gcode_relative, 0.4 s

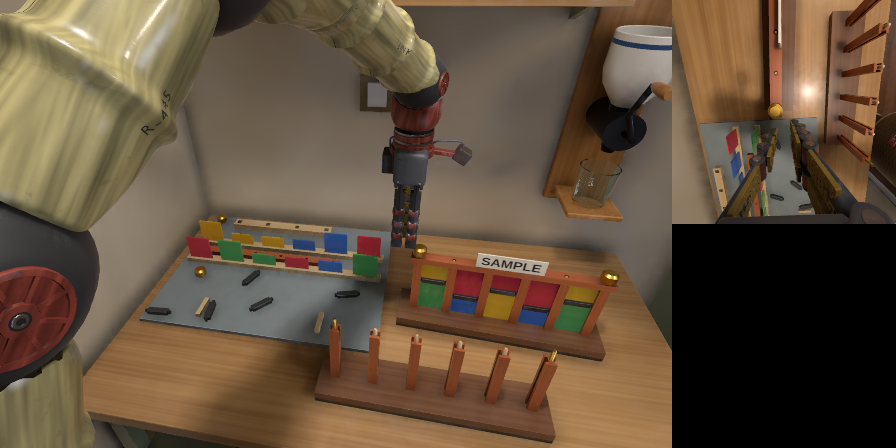R 663 91 1038, -1 0 -100, -87 -50 1, 20. Base. Camera 119 -228 1490, 61 55 -57, 66 -75 -2

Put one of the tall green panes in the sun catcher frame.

G91 G1 X30.2 Y93.2 Z-29.6 A-0.7 B0.3 C0.5 S20.5
